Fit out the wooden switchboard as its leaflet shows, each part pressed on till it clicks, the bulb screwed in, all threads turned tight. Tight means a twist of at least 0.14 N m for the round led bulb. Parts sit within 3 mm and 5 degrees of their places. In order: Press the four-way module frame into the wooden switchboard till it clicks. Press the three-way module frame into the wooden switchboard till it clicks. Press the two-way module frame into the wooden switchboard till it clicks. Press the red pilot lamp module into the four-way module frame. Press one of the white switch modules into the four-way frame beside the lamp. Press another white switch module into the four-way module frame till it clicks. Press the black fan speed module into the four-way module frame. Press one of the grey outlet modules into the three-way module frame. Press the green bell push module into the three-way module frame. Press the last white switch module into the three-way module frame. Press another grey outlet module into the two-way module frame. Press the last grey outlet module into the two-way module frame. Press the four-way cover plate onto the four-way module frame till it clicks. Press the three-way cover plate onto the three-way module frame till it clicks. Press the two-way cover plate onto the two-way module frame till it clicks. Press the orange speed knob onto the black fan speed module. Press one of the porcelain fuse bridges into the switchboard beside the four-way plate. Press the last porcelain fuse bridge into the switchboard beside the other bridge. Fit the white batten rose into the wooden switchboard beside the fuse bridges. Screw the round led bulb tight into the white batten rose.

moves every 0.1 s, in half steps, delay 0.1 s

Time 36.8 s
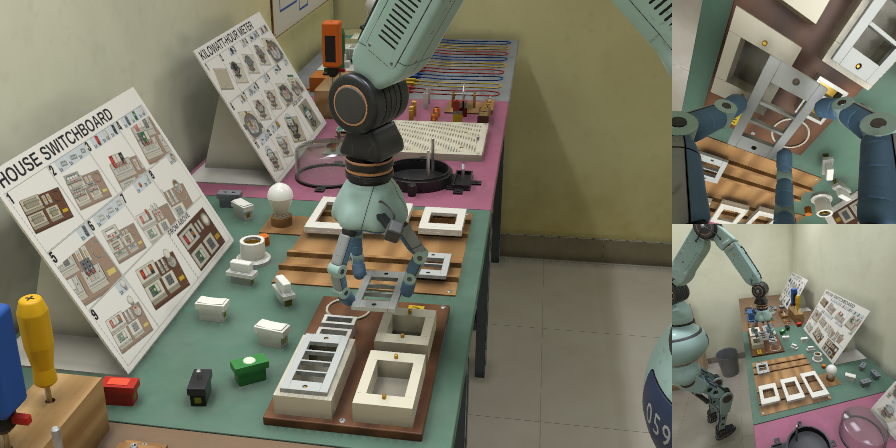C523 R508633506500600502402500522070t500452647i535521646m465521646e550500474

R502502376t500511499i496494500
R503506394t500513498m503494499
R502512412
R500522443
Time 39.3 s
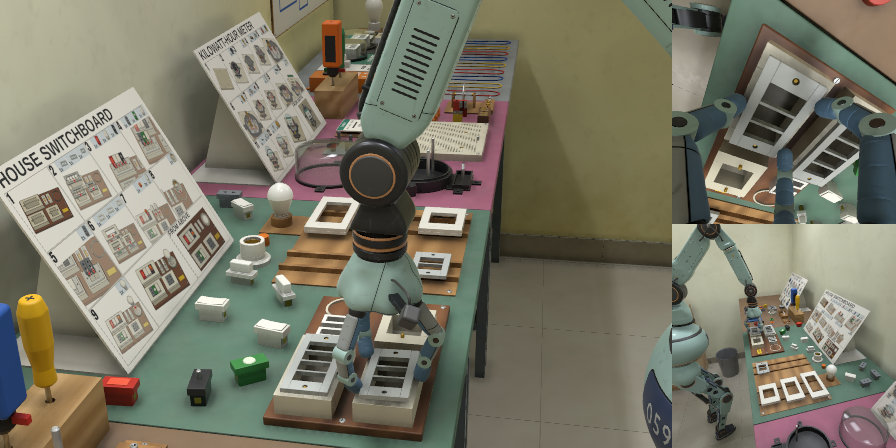C523 R509640472499600503402499521075t500450647i535521647m462523647e546500458

Rt500494500i520510499m492503498
Rt500503500i511506498m502499499
Rt500507500i498499499m505498500
Ri492496501
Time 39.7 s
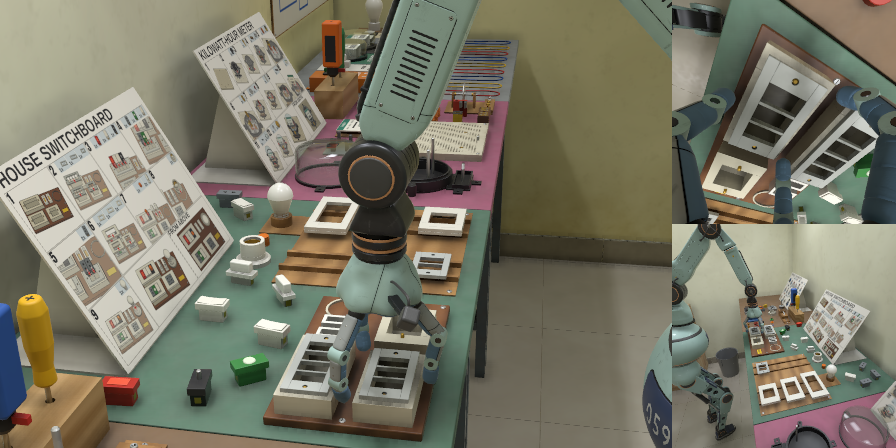C523 R509641472500600503402499521101t500442647i555531646m452527646e546500458

Ri492496501m502499501
Rm501500501
hold
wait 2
R500492500
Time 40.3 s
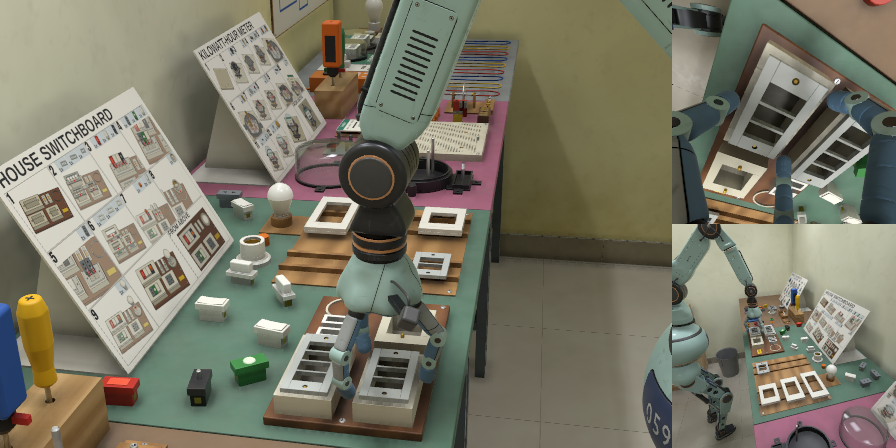C523 R509641472500600503402499521091t500445646i546527646m454526647e546500458

R500486500
R500484500
R502484500
R506486499497500496500
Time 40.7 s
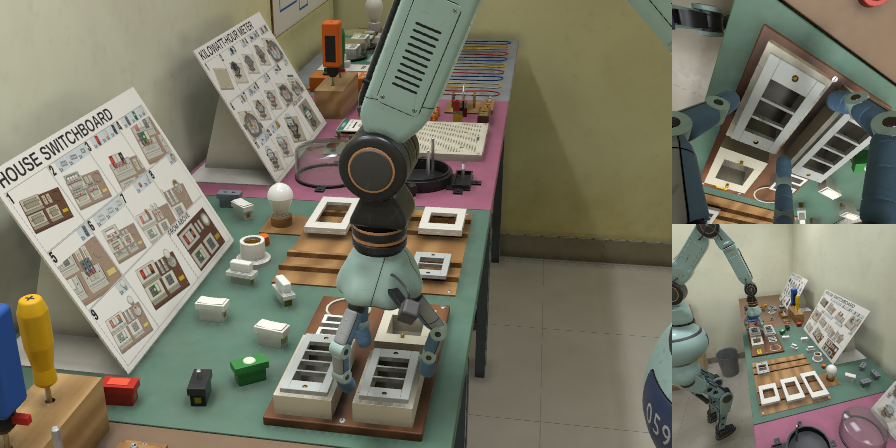C523 R509638472500600503402499521091t500445646i546527646m454526647e548499458

R514492497497500492500
R524496496496500487500
R530498495492500481500
R524502496493500483500
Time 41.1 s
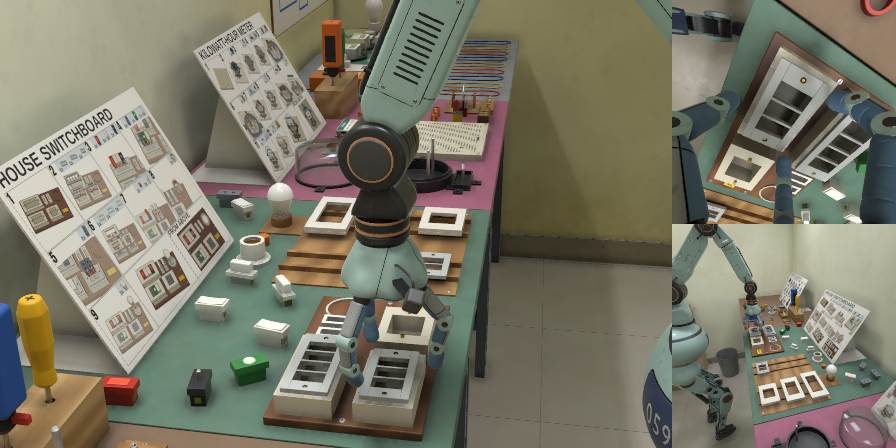C523 R512636472505600501402505521091t500445646i546527646m454526647e549497458

R514508497496500491500
R506512499
R504514499500500498500
R502516500
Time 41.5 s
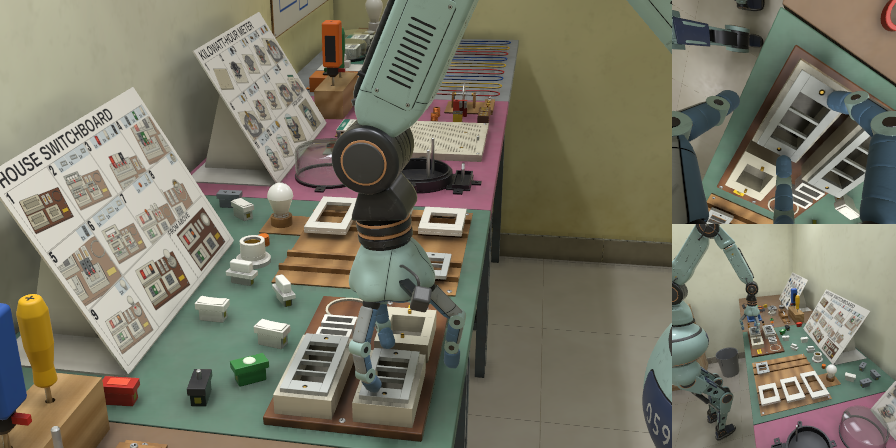C523 R516638471513599498403513521091t500445646i546527646m454526647e548499459

R500520500i499499501
R502526500i498499501
R502528500i497500502m501502501
R504528499i497502504m502504502
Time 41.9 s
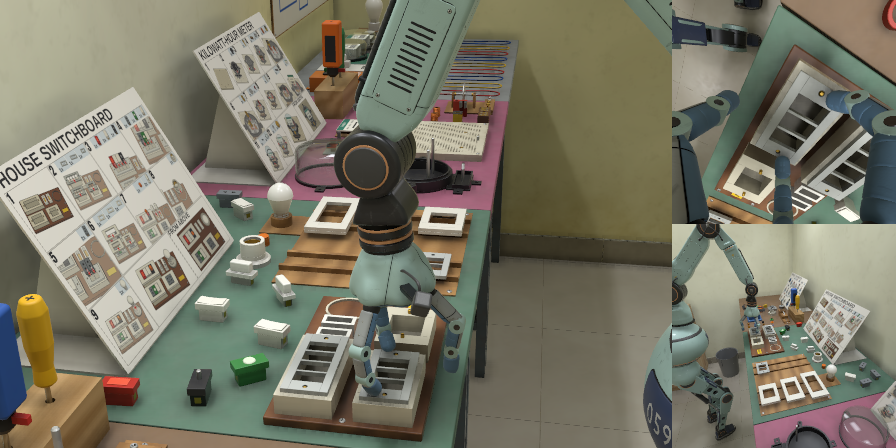C523 R516639471511599498403512521090t500445646i546525645m454525646e547499459

R504526499i495502504m503506503
R502516500i493502504m505507503
R502504500
R500490500
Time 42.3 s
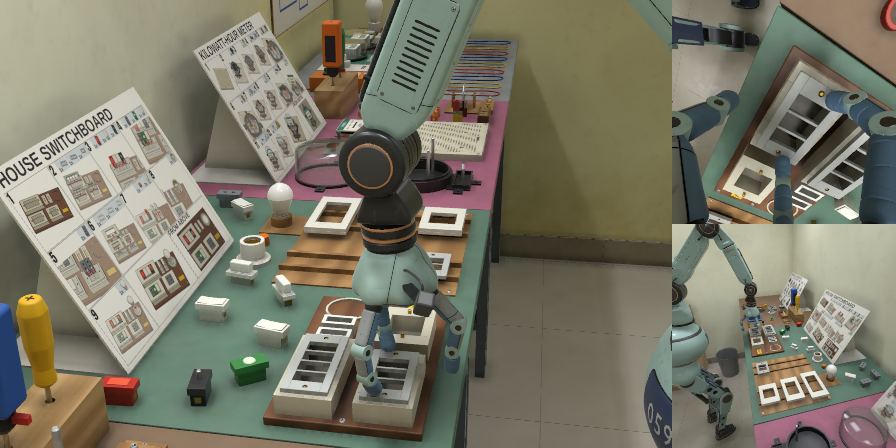C523 R516638471510599497403511521091t500445646i545526647m454526647e548499459

R500480500i501499497m500498498
R500482500m497495498
R500492500i504500498
Ri502501500
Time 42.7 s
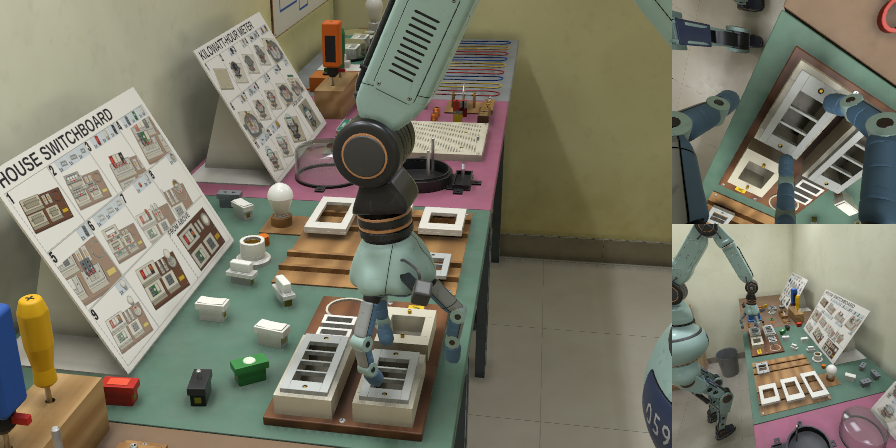C523 R516635471513599497403513521088t500445646i543525646m456527647e549497459

hold
R501498504
R503486518
R507474537
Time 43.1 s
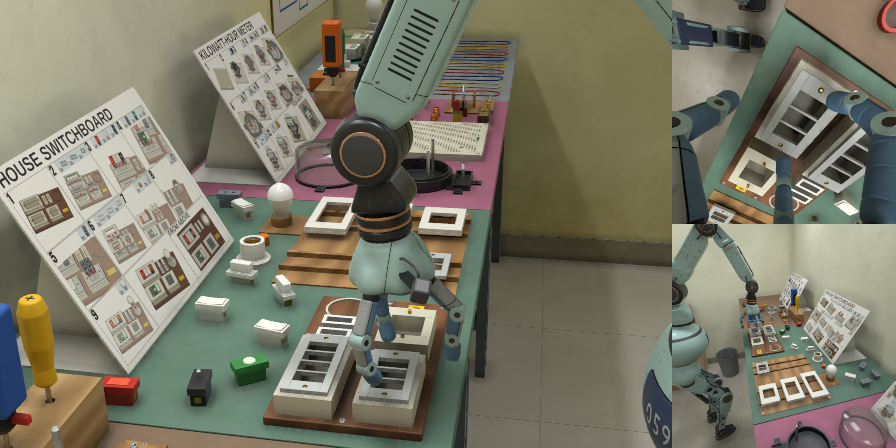C523 R516635471514599498403514521090t500445646i546526646m454526646e549497459

R513478571500500502500
R517488603501500504500
R520496618501500504500
R520498618503500506500
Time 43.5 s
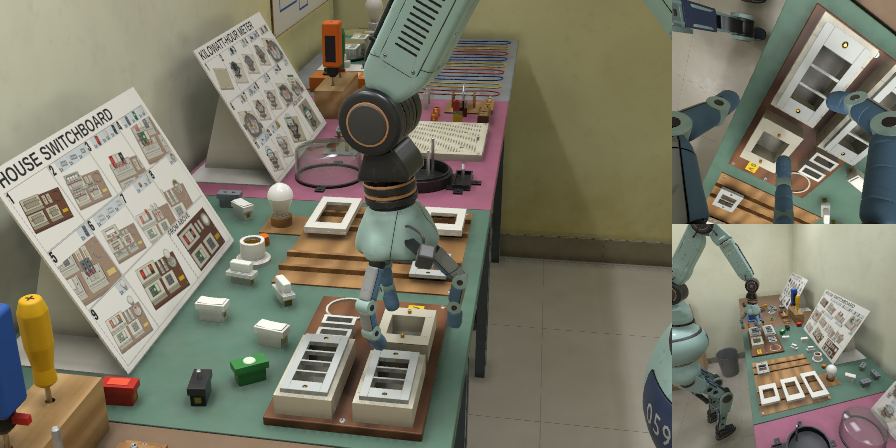C523 R518631486512599497403512521091t500445646i546526646m454526646e553496465

R522500618503500506500
R522500620503500506500
R520500622503500508500
R520500622505500507500
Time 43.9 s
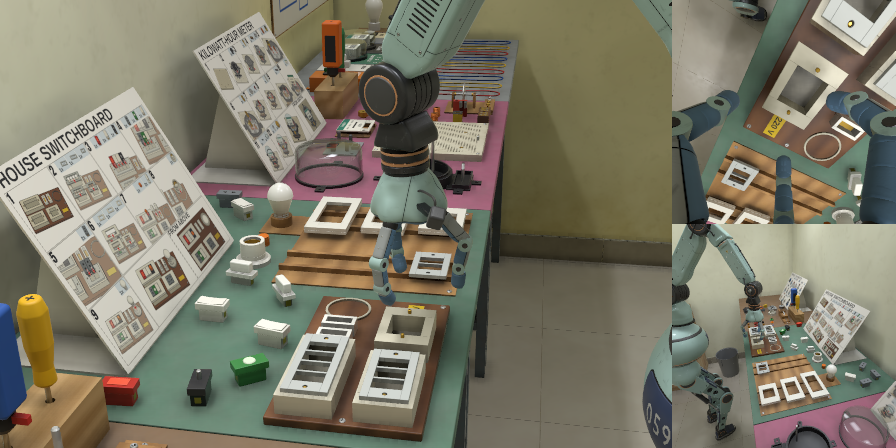C523 R522630511507600497402508521091t500445646i546526646m454526646e556498478

R522500620505500505500
R522502620503500506500
R520510618503500506500
R518518611503500506500
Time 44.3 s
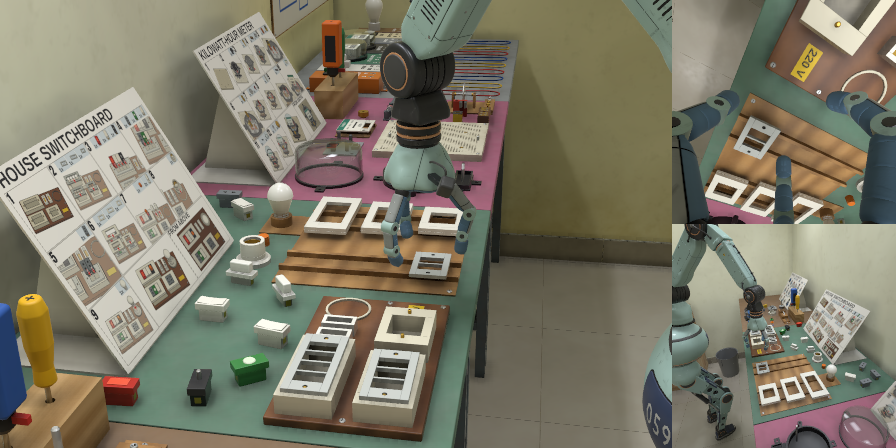C523 R526630538502600499402502521091t500445646i546526646m454526646e558502492

R514536589
R509550557502500502500
R503550530
R502538510502500502500
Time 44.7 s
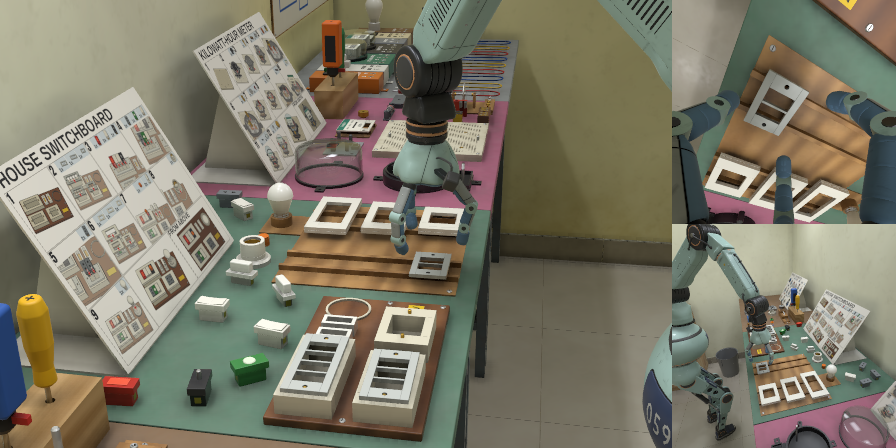C523 R529638557500600499402500521091t500445646i545526646m454526646e559512505

R500520502
hold
hold
Ri501501500m499501500
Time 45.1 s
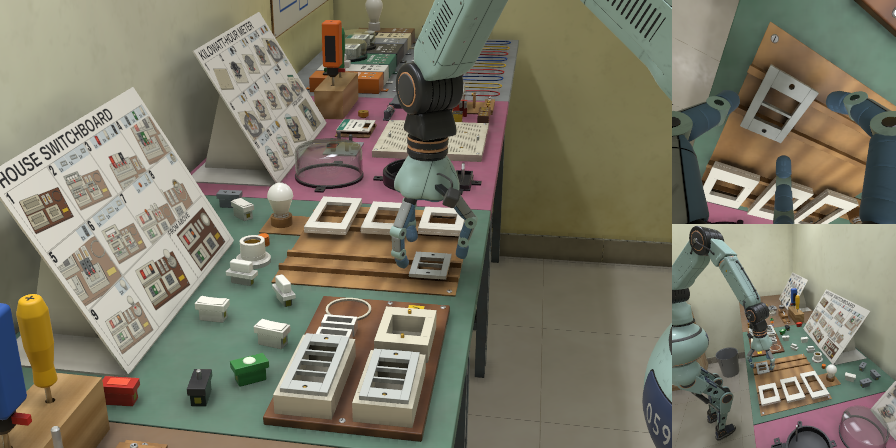C523 R529643558499600500402499521091t500445646i545526646m454526646e558515507

hold
hold
R500502500i501500500
hold
R500500500
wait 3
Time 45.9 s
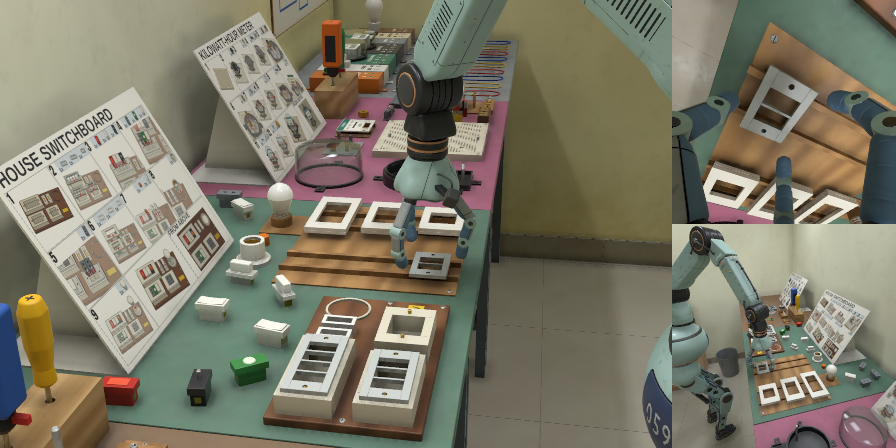C523 R529643558499600500402499521092t500445646i547527646m454527646e558515507

R498504500
R496510501
R496516501
R498520500
R500516500
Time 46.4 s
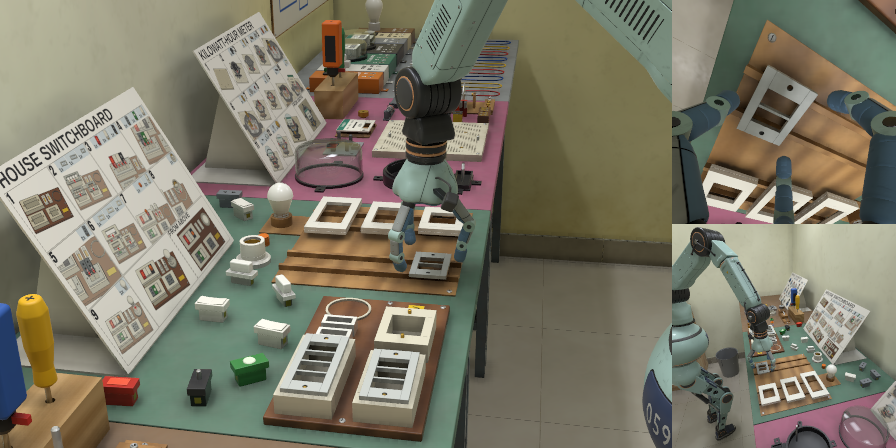C523 R528645559499600500402499521092t500445646i547527646m454527646e557517508

R500510500
R500506500
R500506500
hold
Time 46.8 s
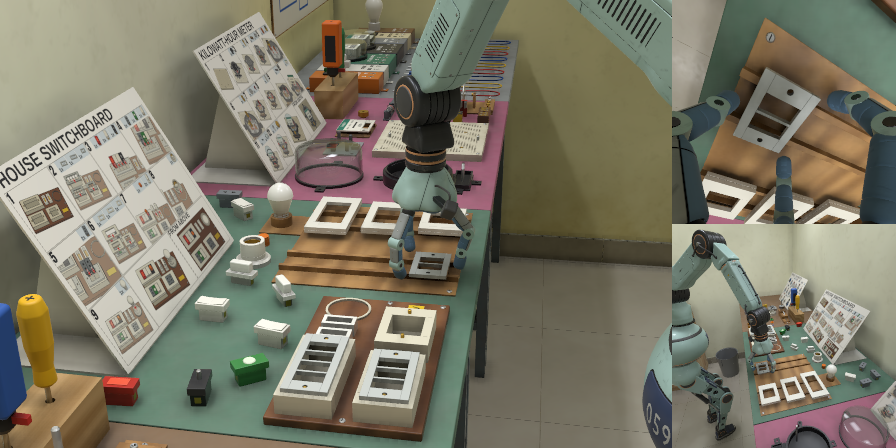C523 R528648559499600500402499521092t500445646i547527646m454527646e556519509

hold
hold
Rt500510500i488493500m512493500
hold
Rt500507500
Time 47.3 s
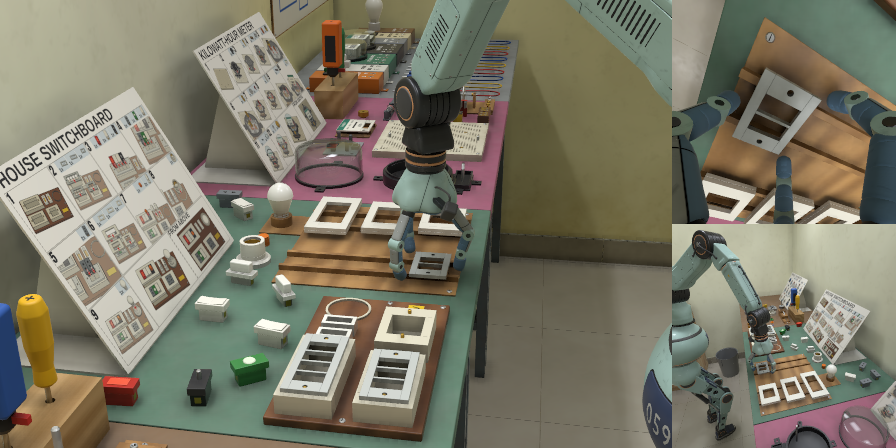C523 R528648559499600500402499521087t500448646i544525647m456525646e556519509

Rt500504500i494497500m506497500
Rt500506500i492495500m507495500
Rt500509499i491494499m509494499
Rt500510500i492493499m510492499
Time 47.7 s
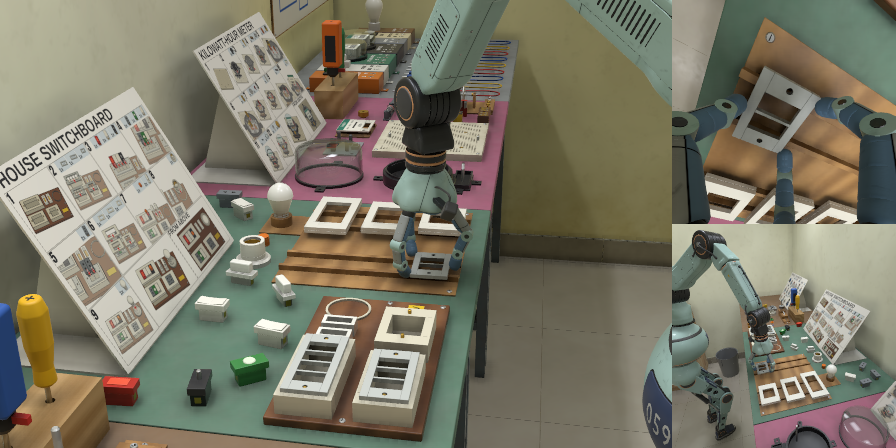C523 R528648559499600500402499521071t500453647i535521647m464522647e556519509

Rt500512499i493493498m510491498
Rt500513498m509490497
Rt500515497i495493497m508489497
hold
hold
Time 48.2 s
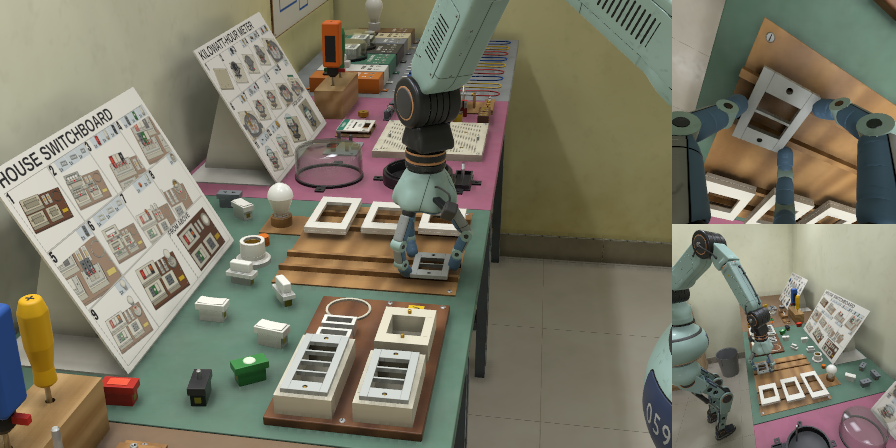C523 R528648559499600500402499521067t500454647i533520647m467521647e556519509

R500478498
R498452490
R492434465
R484434436
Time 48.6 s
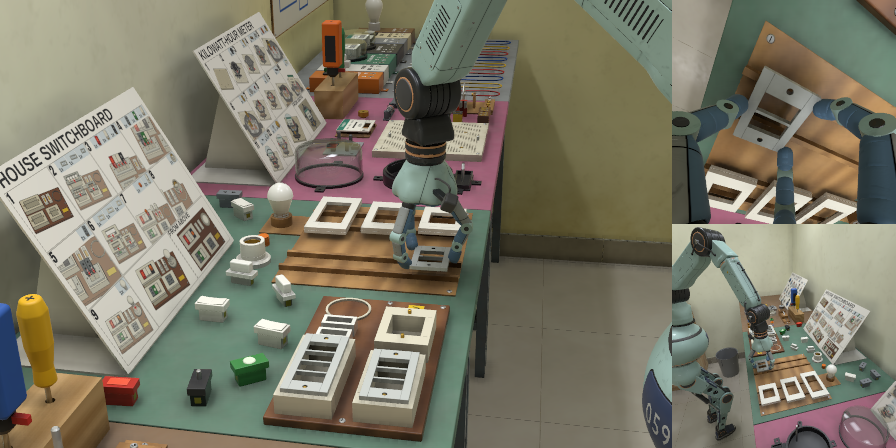C523 R528643558499600500402499521067t500454647i533520646m467521647e557515507

R477454409
R472480393500502498500
R471494385
R471500387
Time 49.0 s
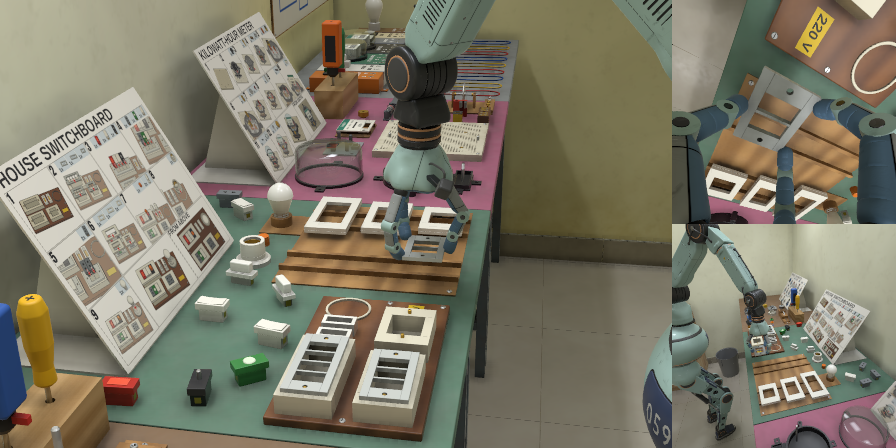C523 R524633539499600501402499522067t500454647i533520646m467521647e557504493

R472500389
R474502393
R477506407
R480512424
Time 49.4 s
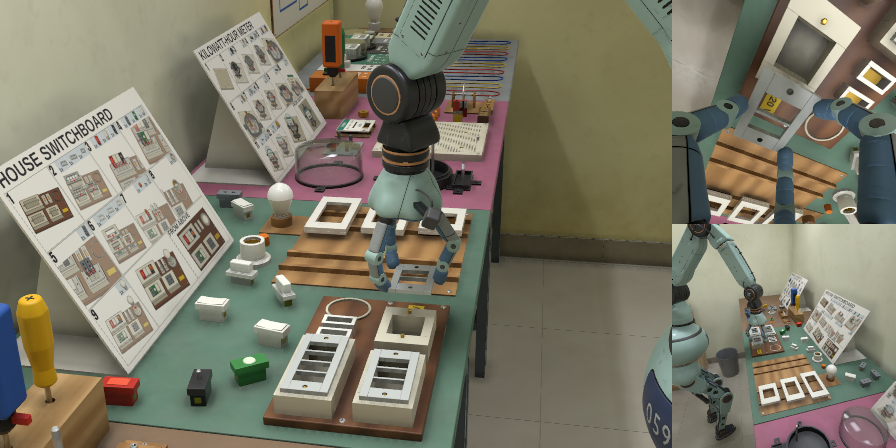C523 R518633515500600502402499522067t500454647i533520646m467521647e555499479

R487520454
R494526479
R499518494
hold
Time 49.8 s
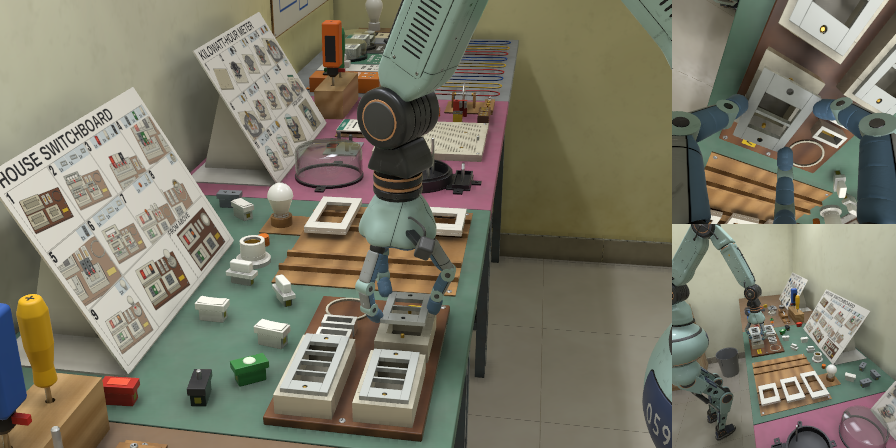C523 R516637504500600501402500522067t500454647i533520646m467521647e551500475

R500500500
hold
hold
R500504500502502500500
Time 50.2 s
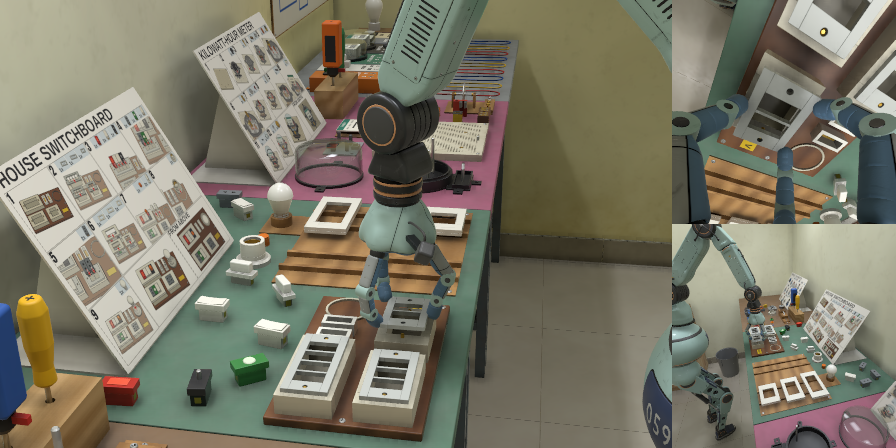C523 R516638503500600501402500522067t500454647i533520646m467521647e551500475

R498506498504502501500
R499508496
R502508498502500500500
R500508502
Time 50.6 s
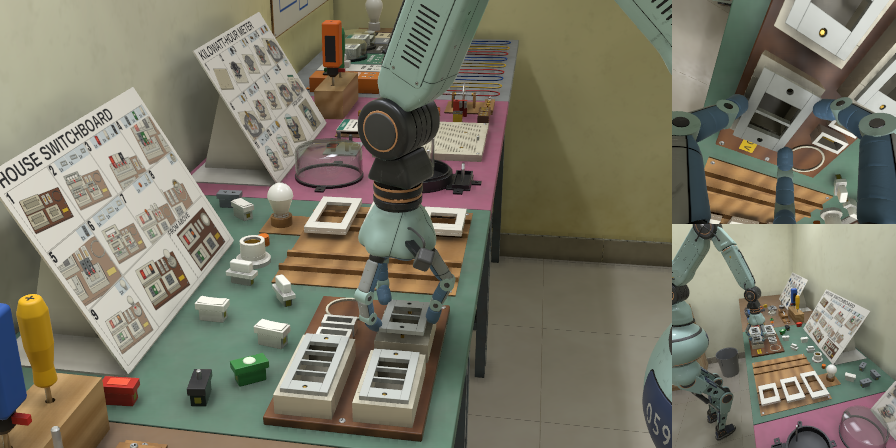C523 R516639503499600503403499523067t500454647i533520646m467521647e550501475

R500506502
R500506500
hold
R500502500
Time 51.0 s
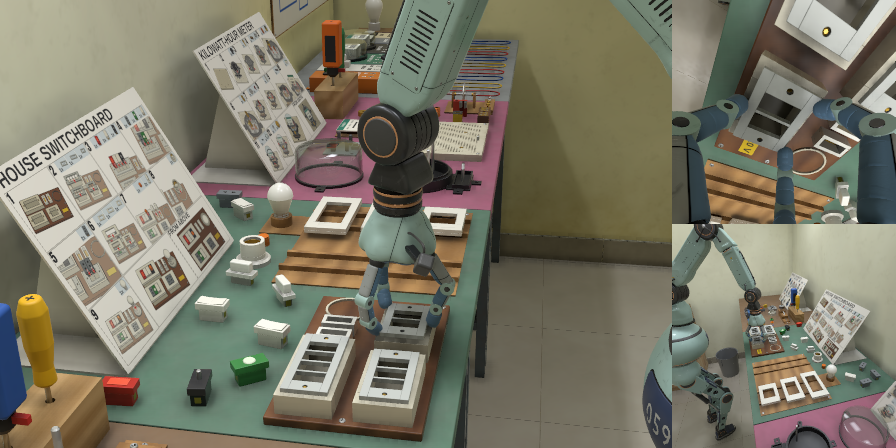C523 R516641503500600503403499523067t500454647i533520646m467521647e549501475

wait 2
Rt500489500i510505500m490505500
Rt500481498i519511499m481511499
Rt500475497i521512499m479512499
Rt500493500i522513498m488507499
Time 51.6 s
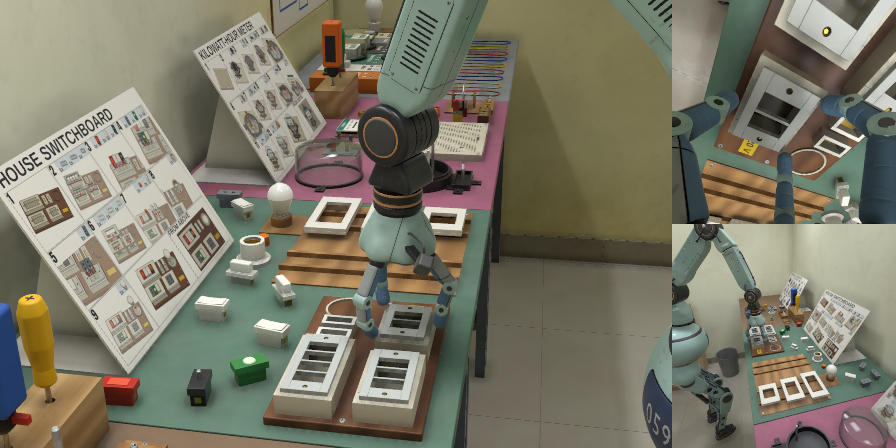C523 R516641503500600503403499523094t500440646i545527646m455527647e549502475

Rt500507501i503501500m501499500
Rt500512501i493495501m506496500
Rt500508500i489493501m506496500
Rt500504500i492495501m504497500
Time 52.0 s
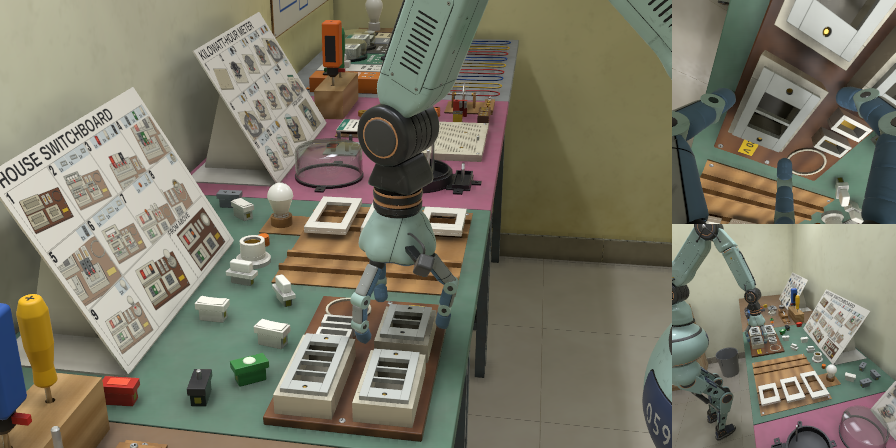C523 R516641503500600503403499523099t500443646i551530646m452529647e549502475

Rm502498500
hold
hold
hold
R500494500t500504500i495497500m505497500
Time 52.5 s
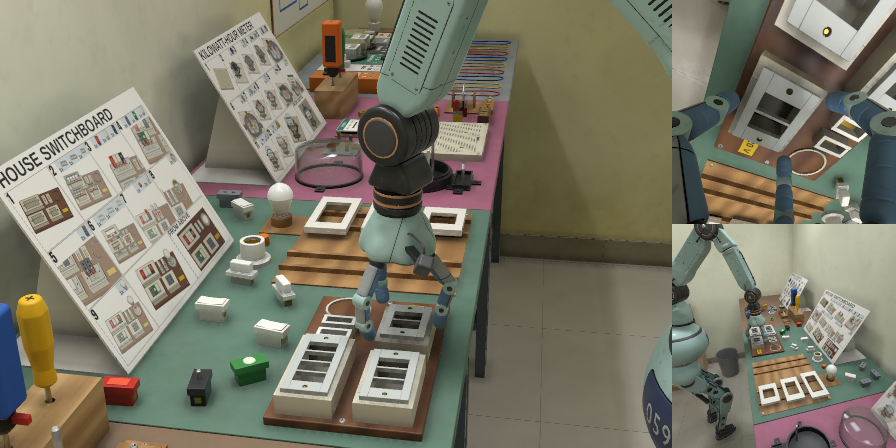C523 R516641503500600503403499523091t500445646i545526646m455526646e549502475

R500488500t500510500i489494500m510494500
R500484500t500511500m510494500
R500484500t500512500i491495500m509495500
R504488499499500496500t500505500i496497500m504497500
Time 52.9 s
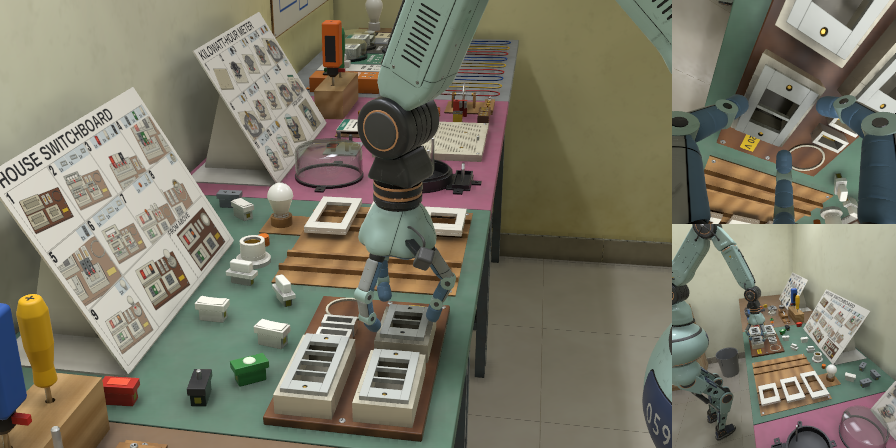C523 R516638503500600503403499523069t500456646i536521647m464521647e550500475

R509492496496500491500t500505500i497498500m503498500
R515496495493498485500i495497499m505497499
R521500494491498483500t500513497i484491495m517491495
R518504497494500487500t500505499i494497499m506497499
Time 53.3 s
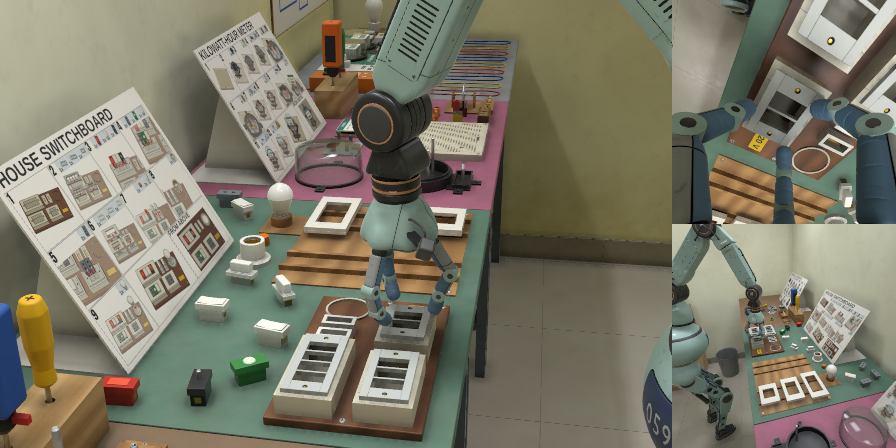C523 R518636502508600500403507522056t500462646i530517646m470517646e551500474

R510506498496500491500t500498501i505503502m495503502
R504510497i509505503m491505503
R502512498
R500516500
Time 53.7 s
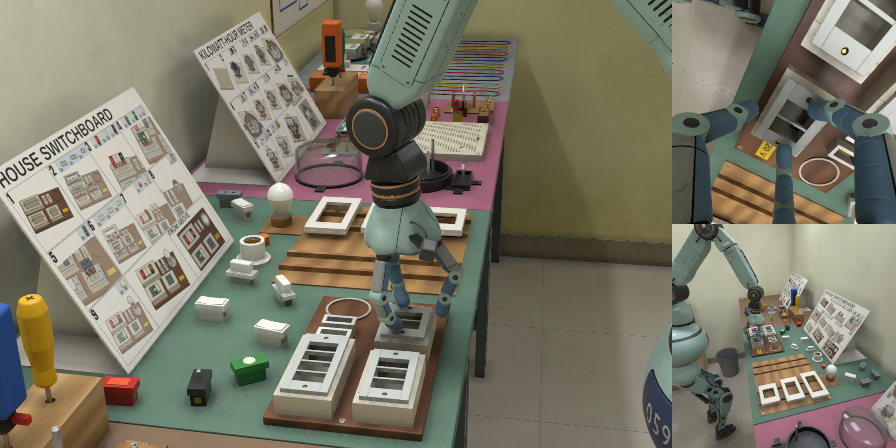C523 R521638502513599497403513521055t500464647i530517647m470518647e549502476

R500520502m498501500
R502526500i502502501
R502530500i502503501m497503501
R504528499i503504502m497504502
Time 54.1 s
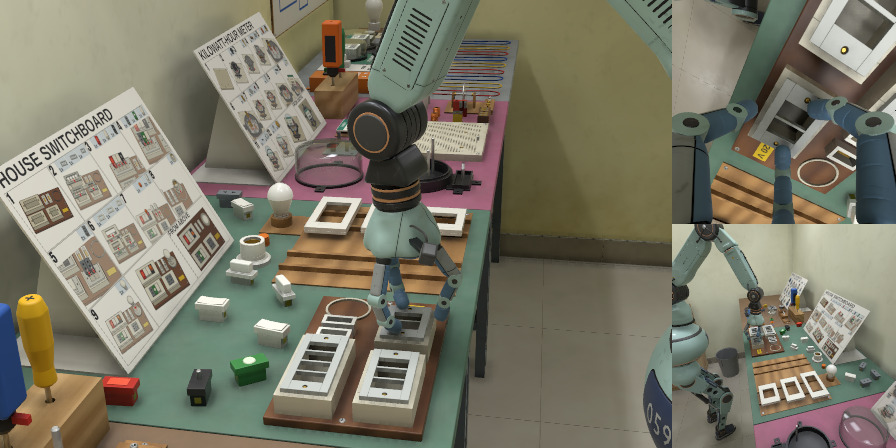C523 R520639502512599498403512521055t500463647i531515644m469516645e549502476

R506524499i503506504m497505503
R504512499m497506504
R504500499i503506505m496506504
R502488500i504506504
